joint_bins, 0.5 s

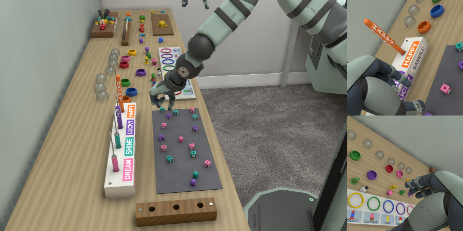R joints 156 30 36 97 58 -17 -18, 546 -265 331, 0 0 -100, 97 -26 0, 81, tips 13 -10 103, 18 89 104, 3 90 105, -11 90 102. L joints 132 -11 -18 101 -34 6 1, 572 159 113, -2 -14 -99, -97 23 -1, 15, tips 13 -20 105, 13 -59 105, 6 -36 62, -8 -34 55. Torso joints 701. Base. Camera 361 940 600, 19 -82 -54, -98 -22 -1

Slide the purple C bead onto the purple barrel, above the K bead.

128 128 128 128 128 128 128 255 128 128 128 128 128 128 128 128 128 128 128 128 113 139 143 170 111 163 45 47 128 128 128 128 128 128 128 128 128 128 128 128 128 128 128 128
